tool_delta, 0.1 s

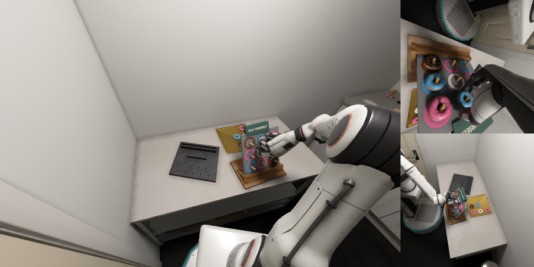R 363 613 558, -27 51 81, -55 61 -57, 48, tips 21 32 176, 33 101 178, 8 101 177, -14 58 89, -30 56 80. Base. Head 8 45. Camera 848, 0 70 71, 100 0 0

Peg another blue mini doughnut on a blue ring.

R501500504500500500498t500502500i500499500m500499500r500500500l501500500 B500500500
